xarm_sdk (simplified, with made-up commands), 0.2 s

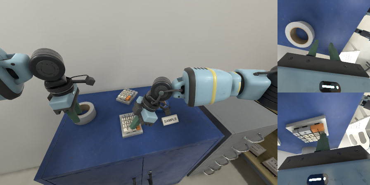R 455 -13 51, -8 50 -86, -99 -16 -1, 0. L 480 202 119, 0 0 -100, -99 -15 0, 35. Base. Camera 195 -9 436, 78 -8 -62, -11 -99 0
right.set_servo_cartesian([455.2, -13.1, 51.0, -179.6, 30.4, -80.7])
right.set_gripper_position(0)
left.set_servo_cartesian([479.5, 202.1, 119.1, -179.9, 0.1, -81.2])
left.set_gripper_position(270)
base.move(0.0, 0.0, 0.0)

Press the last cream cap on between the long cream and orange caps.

right.set_servo_cartesian([455.3, -12.9, 42.9, -179.5, 30.5, -80.6])
left.set_servo_cartesian([479.6, 202.1, 119.0, -179.9, 0.1, -81.2])
